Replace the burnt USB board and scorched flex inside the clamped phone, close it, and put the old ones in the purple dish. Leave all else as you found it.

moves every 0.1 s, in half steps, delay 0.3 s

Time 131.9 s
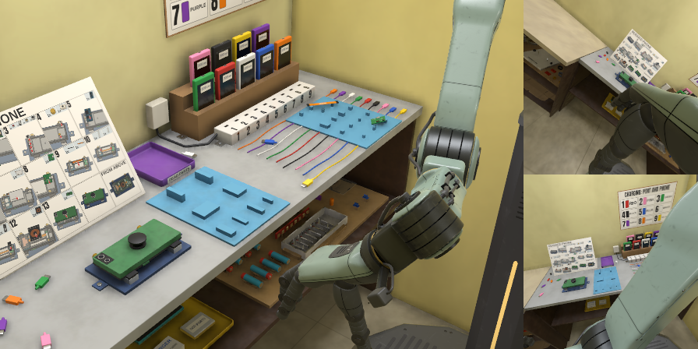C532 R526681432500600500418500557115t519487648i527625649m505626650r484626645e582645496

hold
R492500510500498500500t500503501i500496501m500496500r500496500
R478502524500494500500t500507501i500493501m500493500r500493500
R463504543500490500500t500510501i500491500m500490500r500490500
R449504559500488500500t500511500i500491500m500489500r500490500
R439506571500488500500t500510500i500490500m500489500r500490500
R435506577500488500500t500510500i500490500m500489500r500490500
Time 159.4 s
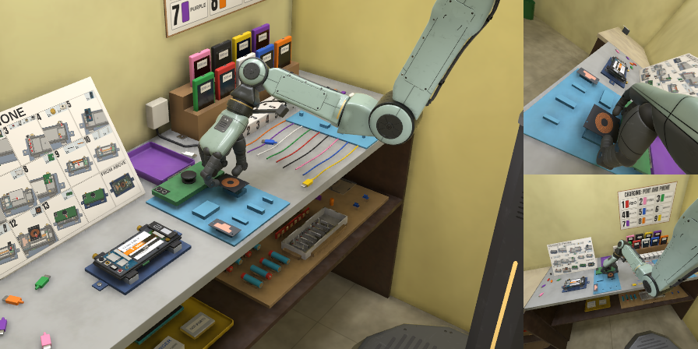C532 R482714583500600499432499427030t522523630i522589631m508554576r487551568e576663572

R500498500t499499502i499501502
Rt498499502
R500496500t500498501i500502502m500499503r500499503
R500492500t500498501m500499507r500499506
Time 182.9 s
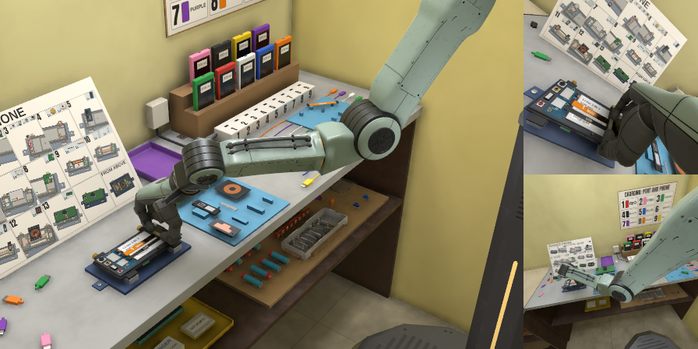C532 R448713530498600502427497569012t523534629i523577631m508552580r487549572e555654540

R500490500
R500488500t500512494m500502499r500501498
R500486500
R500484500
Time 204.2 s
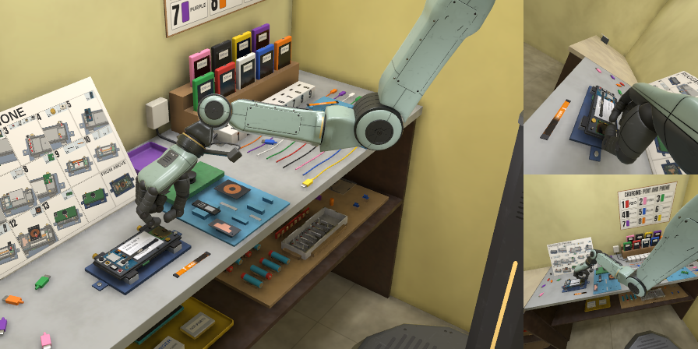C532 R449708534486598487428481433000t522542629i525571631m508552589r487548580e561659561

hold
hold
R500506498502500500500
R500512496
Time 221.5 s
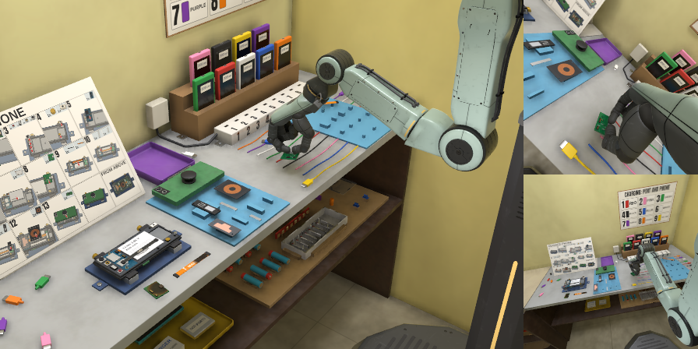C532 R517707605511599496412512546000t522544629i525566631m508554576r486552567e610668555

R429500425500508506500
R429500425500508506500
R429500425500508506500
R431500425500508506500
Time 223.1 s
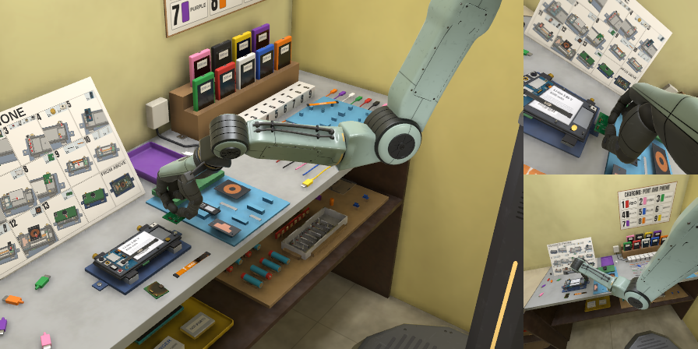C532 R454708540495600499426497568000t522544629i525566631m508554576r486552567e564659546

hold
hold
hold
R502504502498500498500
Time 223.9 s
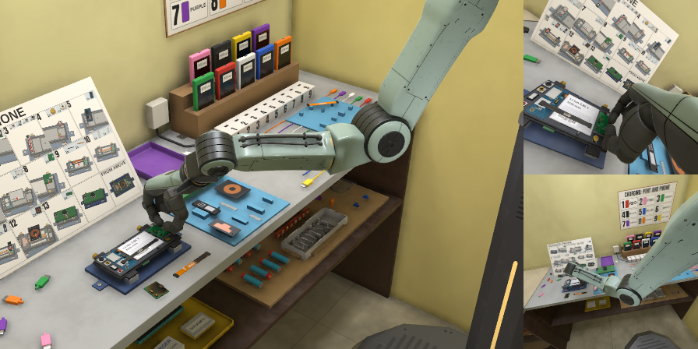C532 R451712535493600498428497569000t522544629i525566631m508554576r486552567e562658545

Rt500499500i500501500
hold
Rt500498500i500501500
Rt500498500i500502500
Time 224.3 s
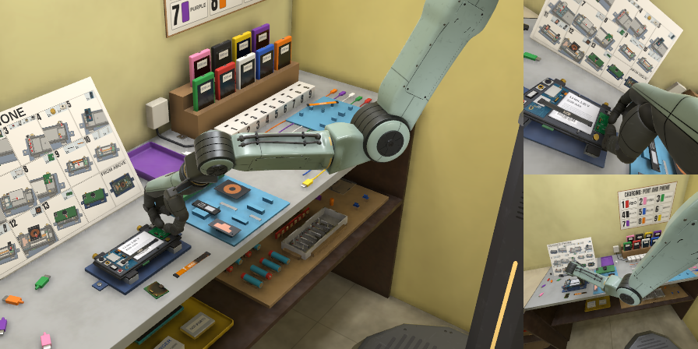C532 R451713535494600496428498569000t522544629i525566631m508554576r486552567e561658545

Rt500496500i500504500
Rt500494500
hold
Rt501495501
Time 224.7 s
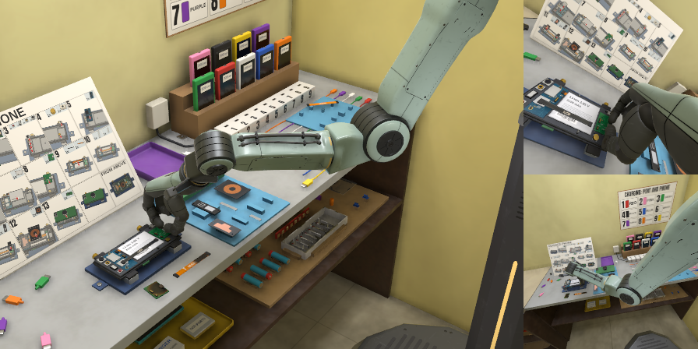C532 R451713536494600496428498569000t522542628i525568631m508554576r486552567e561658545

R502500500
R502494500
R500488500500496500500t500497502
R496490498502486502500t499501501i499502500m500499503r500499502
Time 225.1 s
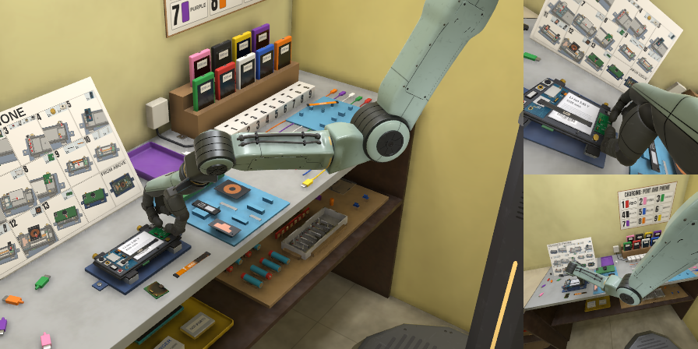C532 R451713536494600496428498569005t523538628i525571631m508554576r486552567e562658545

R496494496502476504500t499504500m500499507r500497507
R496498494502468504500i499501500m500500507r500497508
R496500496502464504500t500503499m500500507r500498508
R496500496500464504500m500499506r500499505
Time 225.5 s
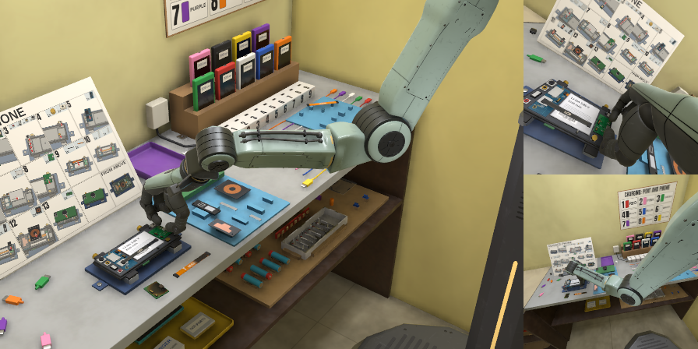C532 R450711535493600496421497561006t522537630i525572631m508553579r487550570e563659546

R496498496500464506500m500499505r500500504
R496498496500462506500
R494498494500462506500
R494500496500464506500m500500501
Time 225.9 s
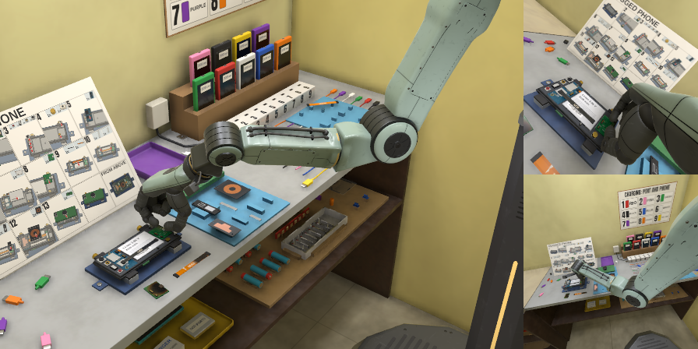C532 R449711534492600496409494540003t522540629i524572631m508552587r487548578e566661548

R494498494500464504500
R494498494500464504500
R492498494500464506500
R494498494500464506500
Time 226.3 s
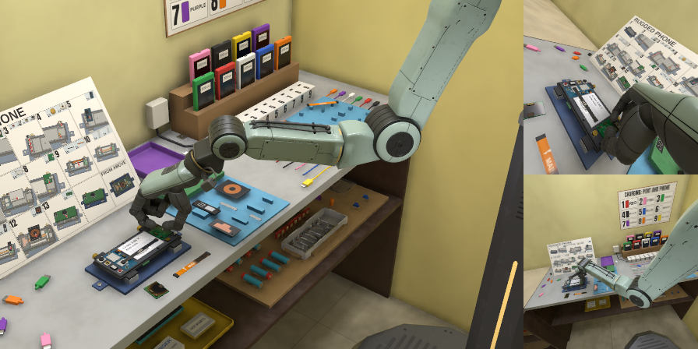C532 R448711533489599494401490509003t522540629i524572631m508552589r487549580e569662552

R494498494502464504500
R494498494502464504500
R494498494500462504500
R494500496500462504500
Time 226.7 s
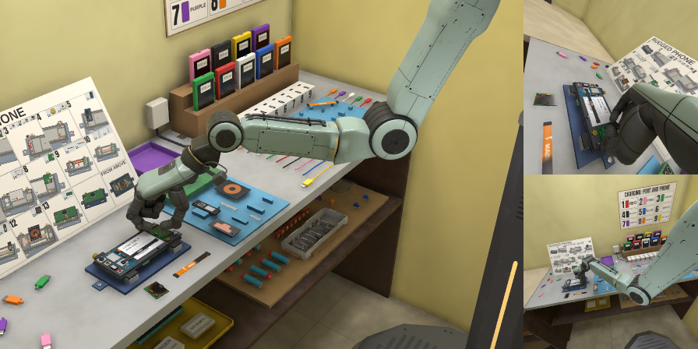C532 R446710531487599492403486480003t522540629i524572631m508552589r487549580e567661554

R494498498500464506500
R496500496500464504500
R496498496500464504500
R496498496500466504500
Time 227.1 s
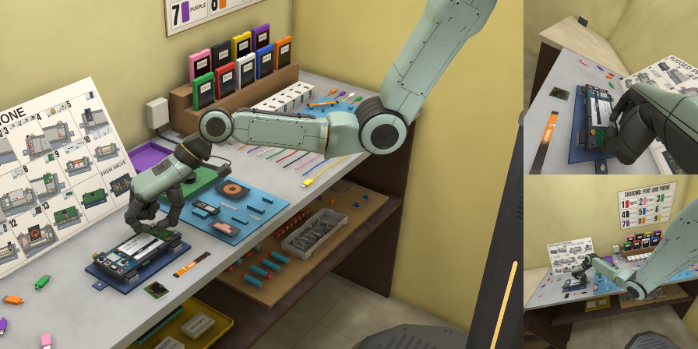C532 R445710530486598490413483453003t522540629i524572631m508552589r487549580e563660557

R494498496500470504500
R496500498500482502500
hold
R502500500
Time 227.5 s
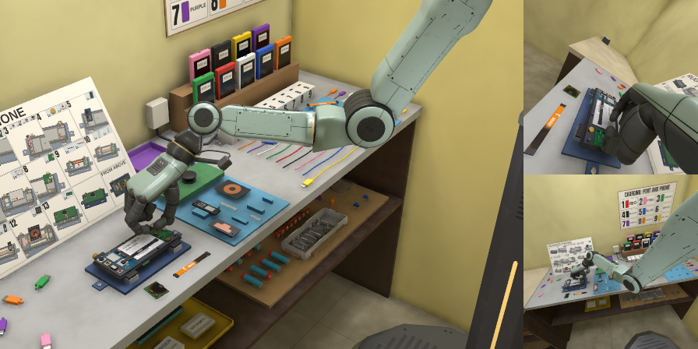C532 R444710529486598487429481432003t522540629i524572631m508552589r487549580e556656559

hold
hold
R500510500
R500520498502502498500
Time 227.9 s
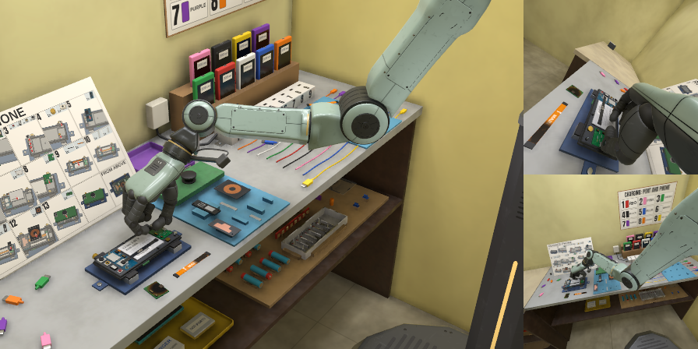C532 R444710528486598486430481431003t522540629i524572631m508552589r487549580e555656559

R502520500
R504518502500500500500
R504522504
R504528504
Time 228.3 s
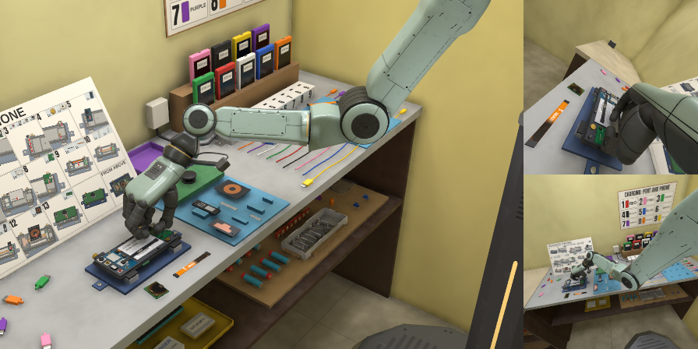C532 R443712528487598487430482431002t522541628i524572631m508552589r487549580e555656559

Rt500497503
R502524500t499496504
Rt499495505
Rt499494505
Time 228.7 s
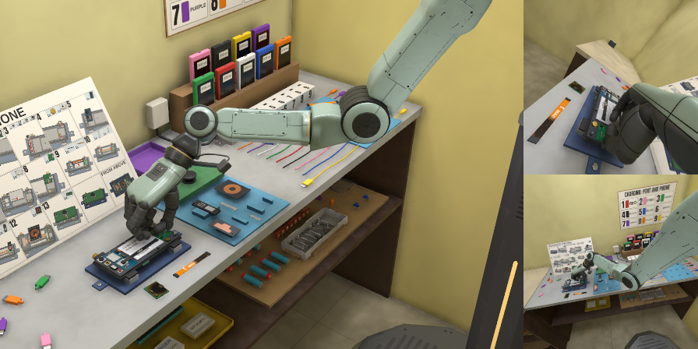C532 R444713529487598487430482431000t523544626i524572631m508552589r487549580e555655559

R500516498t499493506
R500508496
R498502496t499492506
R498496496t499493505
R500490498
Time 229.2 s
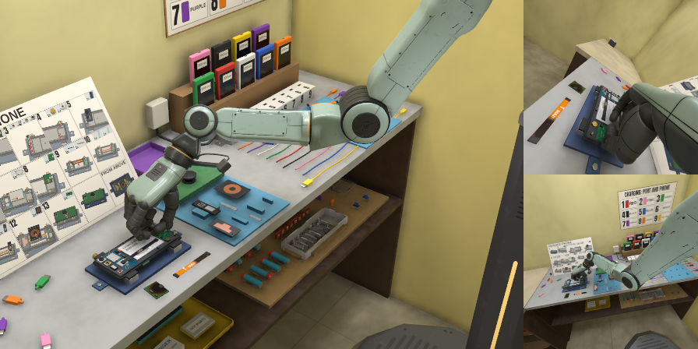C532 R444713529487598488430482431000t523543627i524572631m508552589r487549580e554655559

R502486500t499496502
R500488500t499500499
R500494500t500504497
Rt501504497
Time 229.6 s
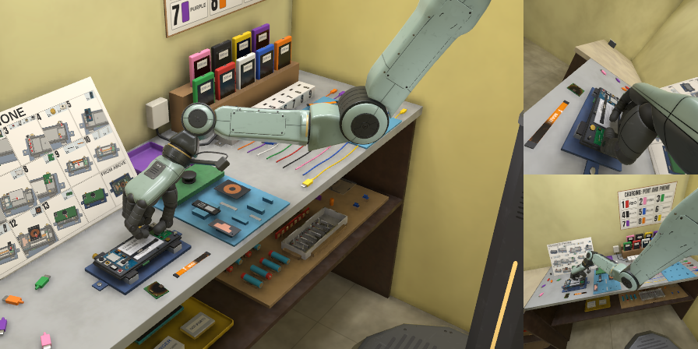C532 R444711528487598487430482431007t522536632i524572631m508552589r487549580e555656559

hold
R502498502500502500500t501500499i500502500
R508490512500508500500t500499499
R518482526500518500500
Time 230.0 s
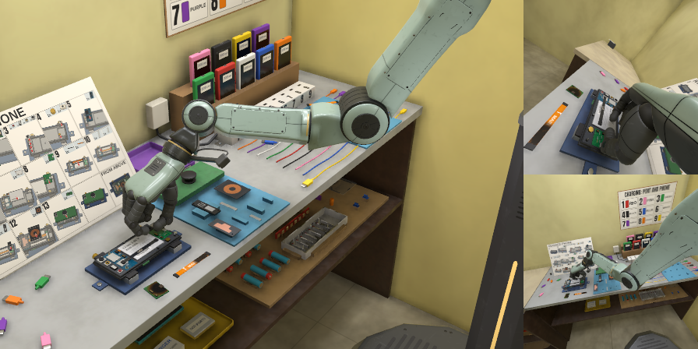C532 R444710528487598487430481431004t522539630i524572631m508552589r487549580e555656559

R533484548500524498500
R545490567500528498500
R553496579500530498500
R555500583500530498500
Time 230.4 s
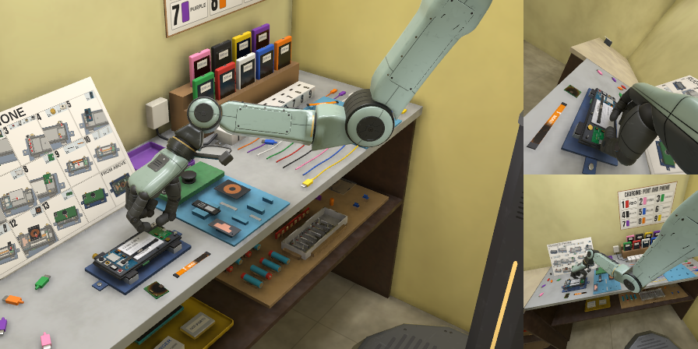C532 R446707532486598488424482438005t522539629i524574631m508552589r487549580e562659560

R555502585502530498500
R557502585502530498500
R557502583502530498500
R557502585502530498500
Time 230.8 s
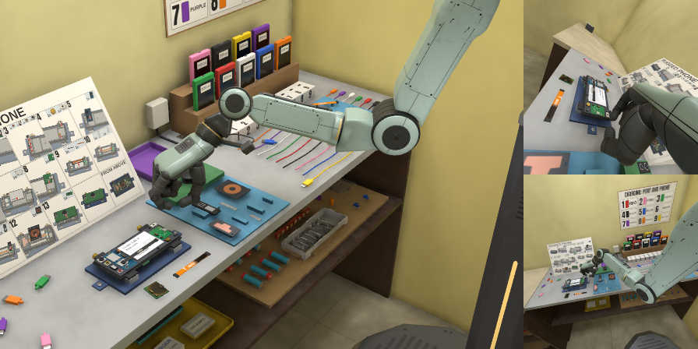C532 R458706550484598491411482457006t522538629i524574631m508552589r487549580e578665562

R555502585502530498500
R555502585500530496500
R555502585500530496500
R557502587502530498500
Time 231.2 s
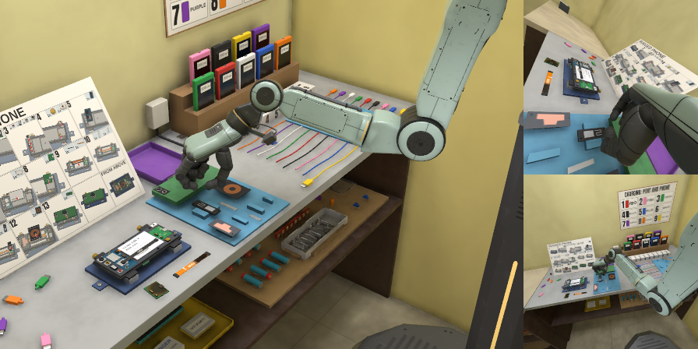C532 R471706569484599495404483479006t522538629i524574631m508552589r487549580e592668561

R557502587502530498500
R557500585502530496500
R555500585502530496500
R555502585502530498500
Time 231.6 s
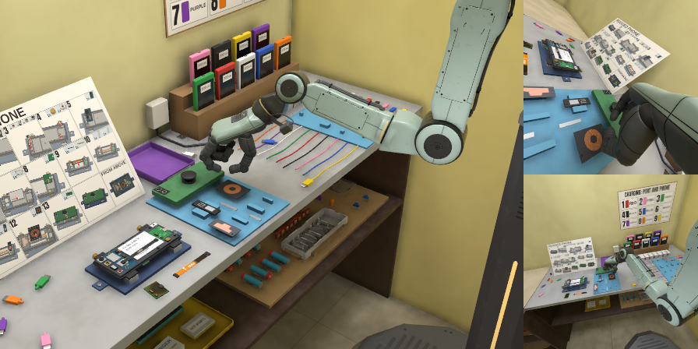C532 R482706586484599498401484499006t522538629i524574631m508552589r487549580e599668560

R555502587502530498500
R557502587502530496500
R557502587502530496500
R555502585502530496500
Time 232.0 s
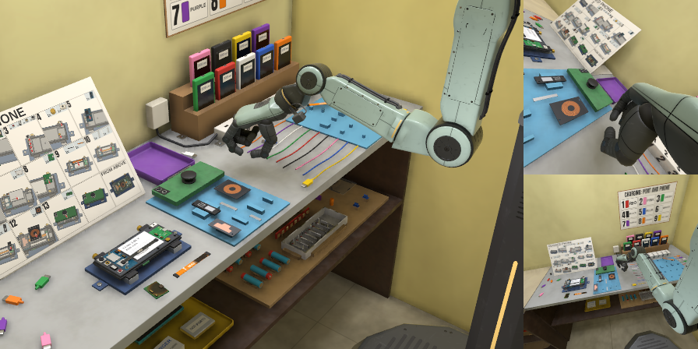C532 R495706605485599501403485522006t522538629i524574631m508552589r487549580e605669558

R555500587502530496500
R555500587502530496500
R555500587502530498500
R555500587502532498500
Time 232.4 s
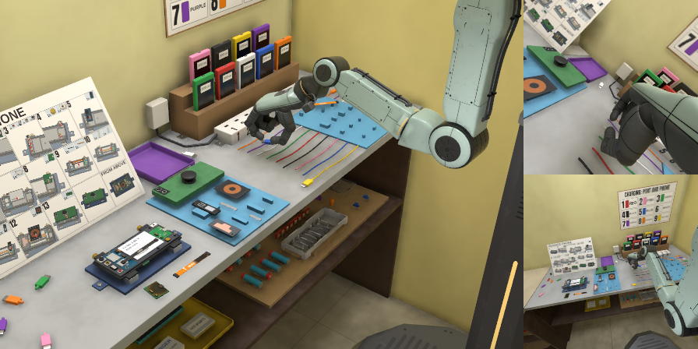C532 R509706627488599505412487546006t522538629i524574631m508552589r487549580e606669557

R557502587502532496500
R555502587502530496500
R555500587502530496500
R555500587502530496500
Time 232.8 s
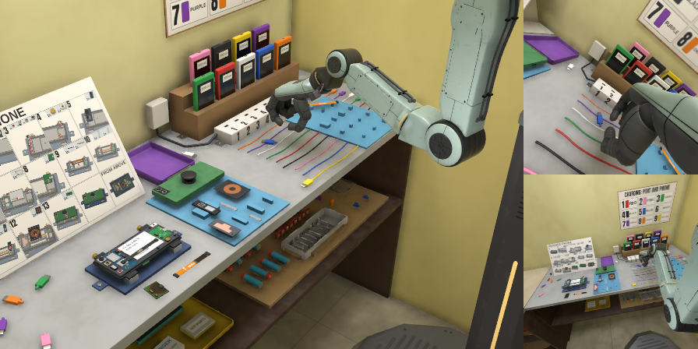C532 R522706646490599507425488565006t522538629i524574631m508552589r487549580e604669559

R555500587502530498500
R557502587502530498500
R557500587502530496500
R555500589502532496500
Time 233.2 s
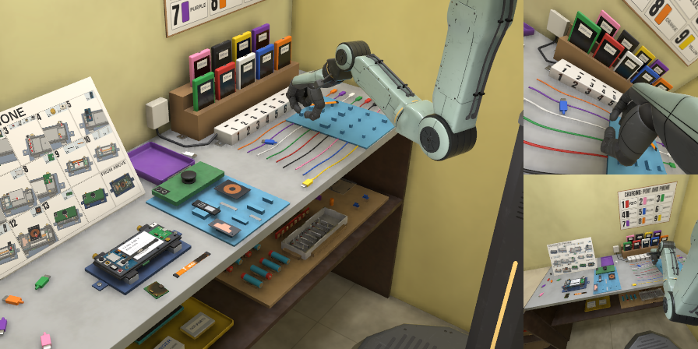C532 R534706665494599509441489580006t522538629i524574631m508552589r487549580e600668566

R555500589502532496500
R555500587502530496500
R551498579502530498500
R543500569502528498500
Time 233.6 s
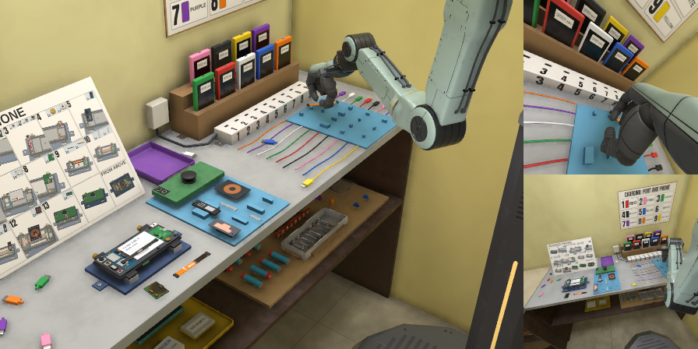C532 R547706684497599510462490592006t522538629i524574631m508552589r487549580e597667576

R533500554502522496500
R522500536502514496500
R510502518
hold
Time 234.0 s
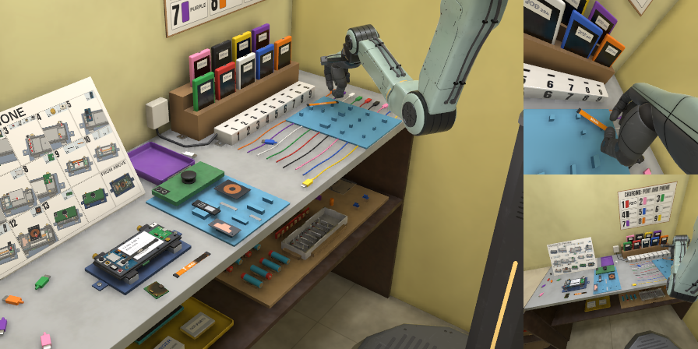C532 R558706701501599510482490598006t522538629i524574631m508552589r487549580e595664586

hold
hold
R500512500496498502500
R502522500492498504500
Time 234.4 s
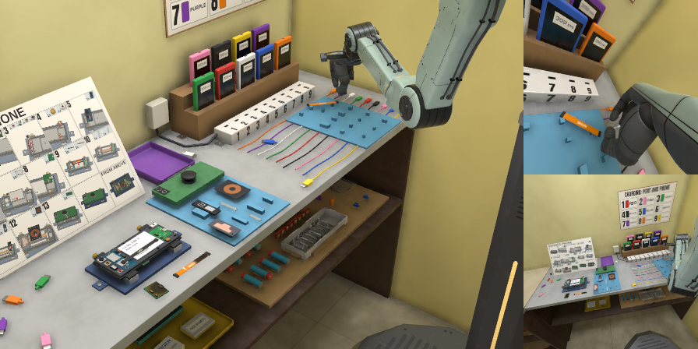C532 R560707704502599511486490598006t522538629i524574631m508552589r487549580e595663588

R504526498494498504500
R502524498496498504500
R500514498
hold
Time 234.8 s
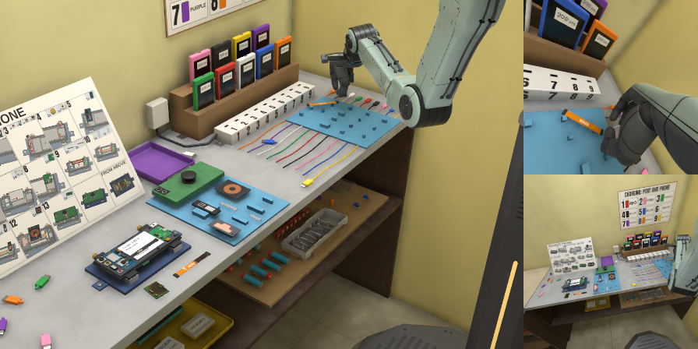C532 R560710704501600507485493599006t522538629i524574631m508552589r487549580e595663589

hold
R500500500
R500502500
R500508500502500498500
